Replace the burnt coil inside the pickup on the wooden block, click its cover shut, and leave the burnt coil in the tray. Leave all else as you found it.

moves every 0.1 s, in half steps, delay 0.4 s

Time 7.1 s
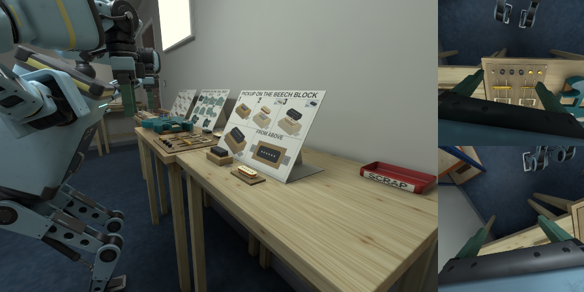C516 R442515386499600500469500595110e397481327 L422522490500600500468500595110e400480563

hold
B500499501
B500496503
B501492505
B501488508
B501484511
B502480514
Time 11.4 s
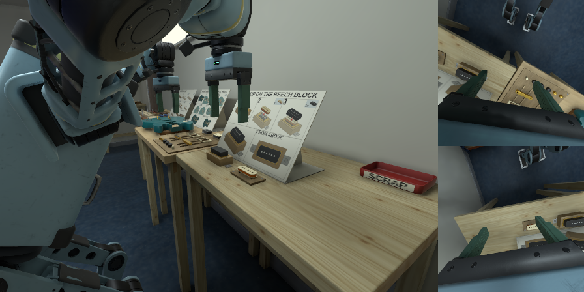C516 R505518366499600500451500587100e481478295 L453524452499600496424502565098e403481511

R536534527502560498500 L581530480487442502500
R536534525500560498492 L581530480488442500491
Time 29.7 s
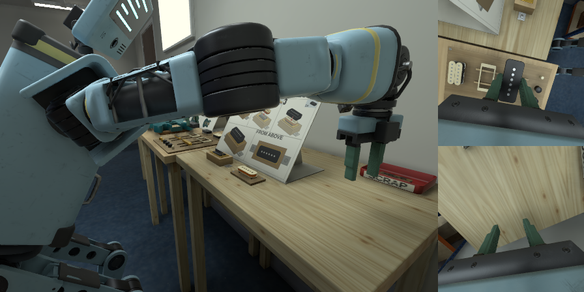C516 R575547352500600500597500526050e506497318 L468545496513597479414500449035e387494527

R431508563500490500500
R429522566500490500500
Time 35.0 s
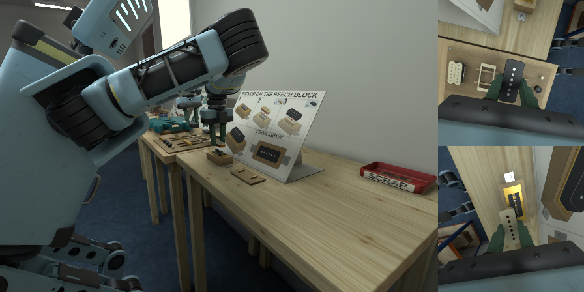C516 R498551434500600500587500549027e510481358 L468545496513597479414500449035e387494527

hold
hold
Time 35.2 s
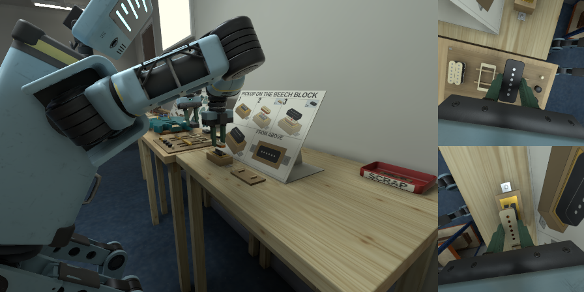C516 R498554440499600500587501549027e510483365 L468545496513597479414500449035e387494527

hold
hold
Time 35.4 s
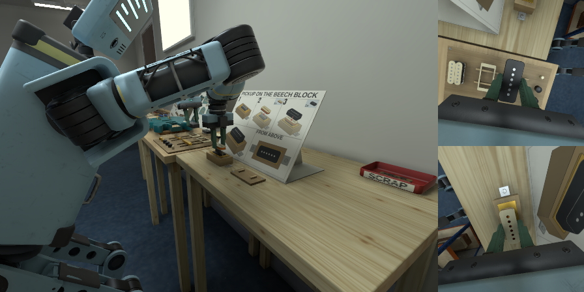C516 R499557441500600500587500549027e511486367 L468545496513597479414500449035e387494527

R500504500
R500510500
R498512500
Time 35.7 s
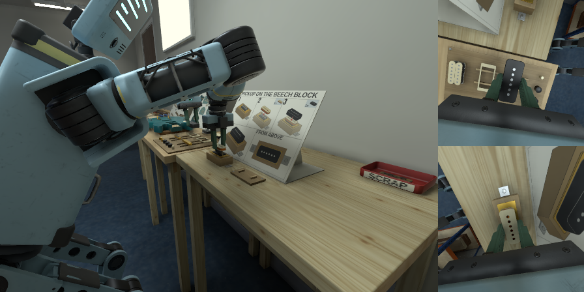C516 R499557441500600500587500549027e511486367 L468545496513597479414500449035e387494527

R498510500
R500510500
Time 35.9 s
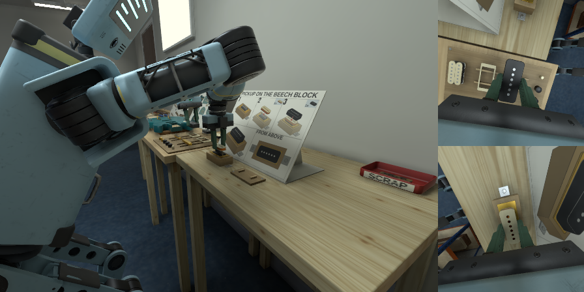C516 R499557441500600500587500549027e511486367 L468545496513597479414500449035e387494527

R502510500
R502510500
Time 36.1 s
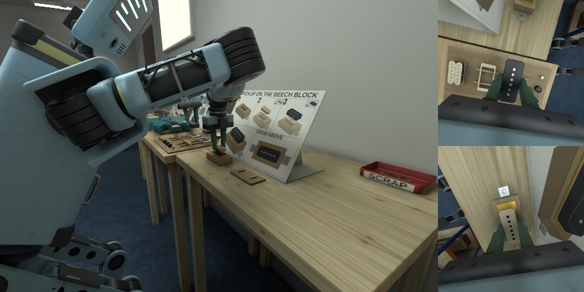C516 R498558441500600500587500549027e511486367 L468545496513597479414500449035e387494527

R500510500
R498510500
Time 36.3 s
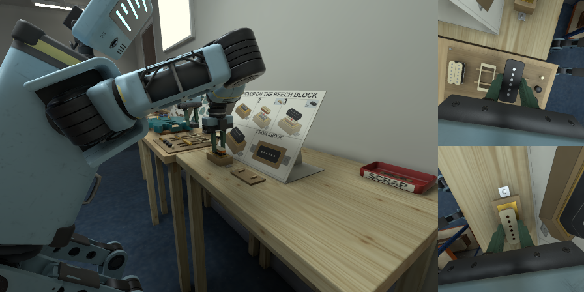C516 R498559441500600500587500549027e511487367 L468545496513597479414500449035e387494527

R498510500e504514501
R500500500500500500500e500500500
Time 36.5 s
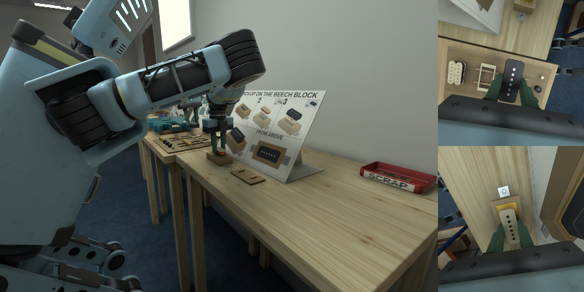C516 R499560441500600500587500549027e511487367 L468545496513597479414500449035e387494527

Re500500500
hold
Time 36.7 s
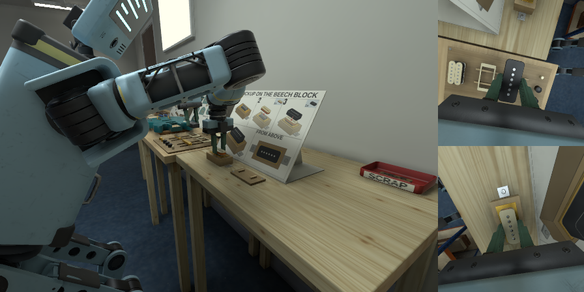C516 R499561441500600500587500549027e511488368 L468545496513597479414500449035e387494527

hold
hold
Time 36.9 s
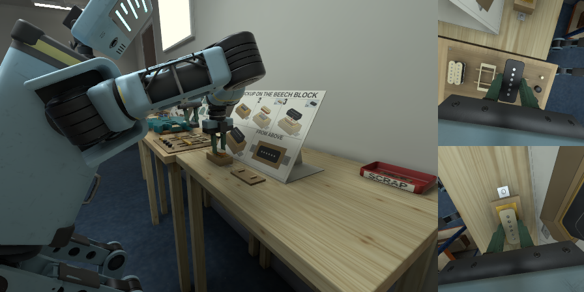C516 R498561441500600500587500549027e512488368 L468545496513597479414500449035e387494527

hold
R500500500500500500515
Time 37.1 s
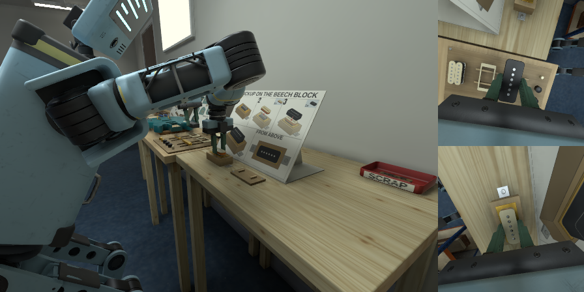C516 R499561441500600500587500549027e511488368 L468545496513597479414500449035e387494527

hold
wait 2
R500498500
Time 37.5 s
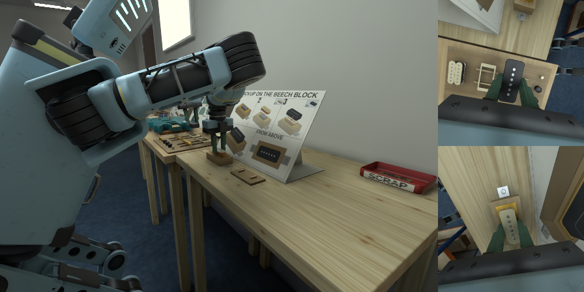C516 R499561441500600500587500549027e512488368 L468545496513597479414500449035e387494527

R500482500
R500464498 L500500498
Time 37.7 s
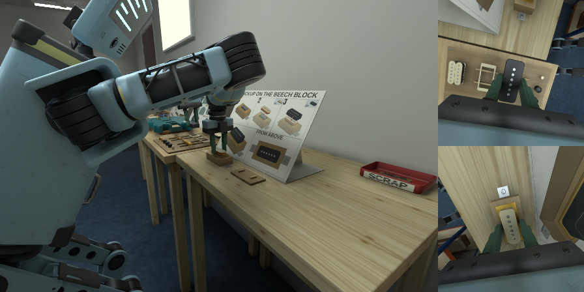C516 R499561441500600500587500549042e512488368 L468545496513597479414500449035e387494527

R509446485 L507500485
R520438471500500500503 L518502469
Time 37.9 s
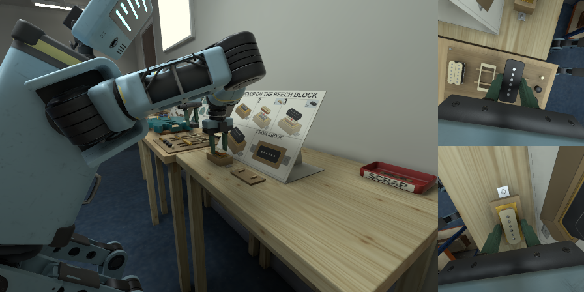C516 R499561441500600500587500549042e512488368 L468545496513597479414500449035e387494527

R535454445e502490433 L532504447
R549478424e505506416 L541506430
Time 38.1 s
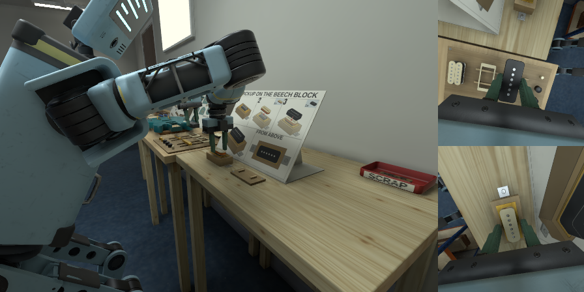C516 R499559441500600500587500549042e511487367 L468545496513597479414500449035e387494527

R555492413e505518409 L548508417
R555494411 L551508414
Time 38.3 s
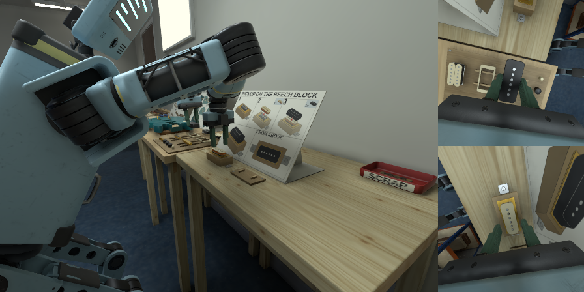C516 R500552439501600500587500549042e511485365 L469545494513597479414500449035e388494526

R555494413 L548508415
R555494413498500500503 L548506415
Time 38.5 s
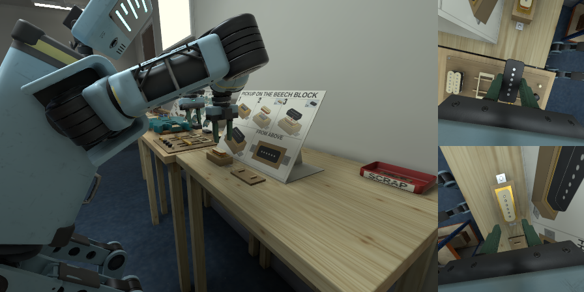C516 R504548432500600500587499549045e511483359 L473545487513597479414500449035e392494524

R555496413 L551508414
R555496413e485530428 L551508414
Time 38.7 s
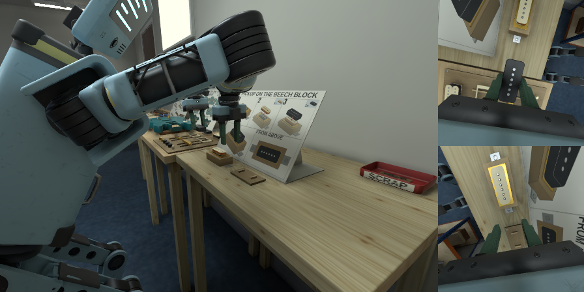C516 R510547423500600500587500549045e511485348 L479546478512597479414500449035e399493520

R554494416 L548508415e556496431
R549494422 L548508417e550500430
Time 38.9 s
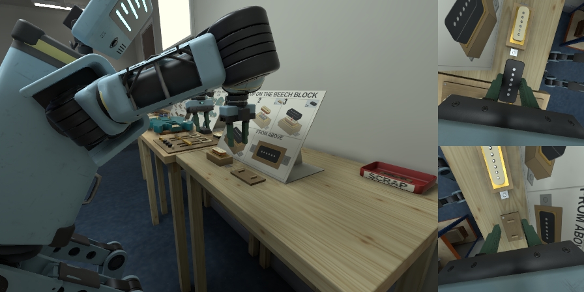C516 R518546411500600500587500549048e510488334 L485547466512597479414500449035e409494512

R538496440 L538518436
R523498462500502500503 L524532456
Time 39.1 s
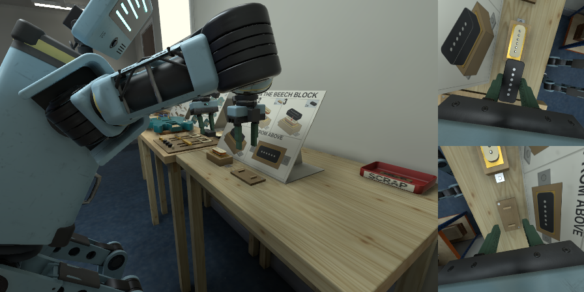C516 R522546404500600500587500549048e509489330 L490548459512597479414500449035e413494508

R512498482 L512536480
R505498495498500500500 L505528495
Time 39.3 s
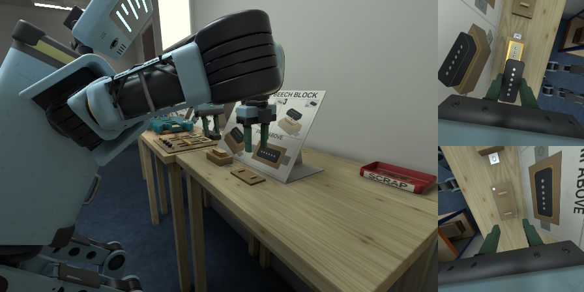C516 R529545392500600500587500549048e506494319 L496549448512597479414500449035e422494497

L500516500
hold
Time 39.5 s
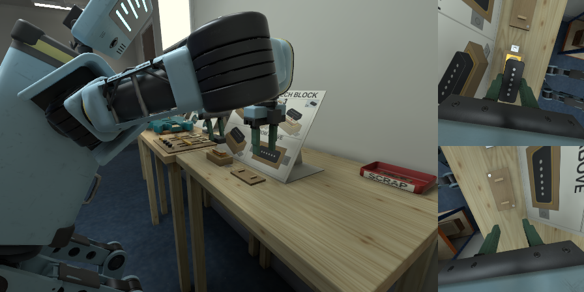C516 R532545388500600501587500549051e505495316 L499552442513597479414500449035e425496492

hold
L500510500
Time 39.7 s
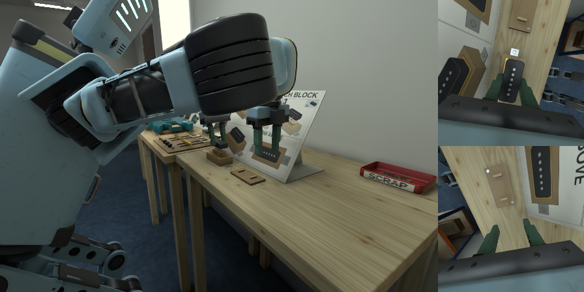C516 R532545387500600501587500549051e504495315 L500555442513597479414500449035e426497491

L500520500
L500524500
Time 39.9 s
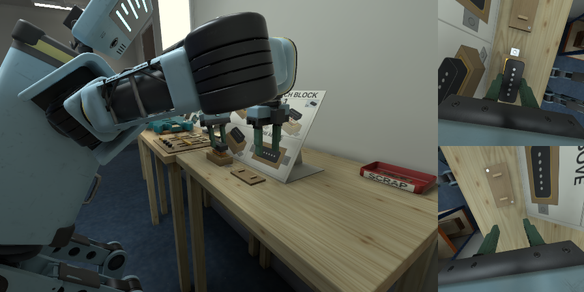C516 R533545387500600500587500549051e505495316 L500556442513597479414500449035e426498491

L500522500
L500520498
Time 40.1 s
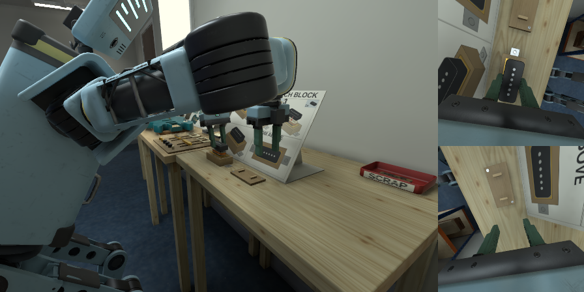C516 R532545387500600500587500549051e505495316 L500557442513597479414501449035e426499492

L500518498500498500500
L502518498
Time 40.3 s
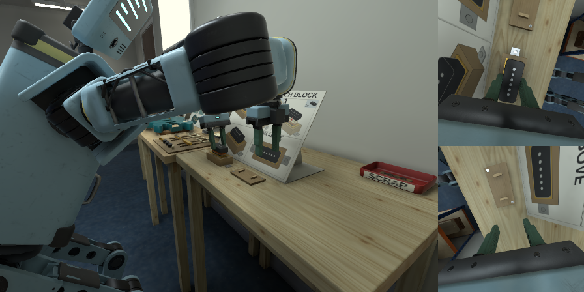C516 R532545387500600500587500549051e505495316 L500559442513597479414500449035e426500492

L502524498
hold
